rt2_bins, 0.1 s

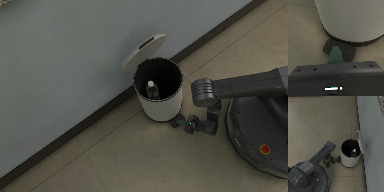R 272 477 31, 62 55 -56, 66 -75 0, 0. Camera -82 664 1332, 43 -4 -90, -38 -91 -14

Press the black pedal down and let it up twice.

0 128 128 134 128 128 128 254
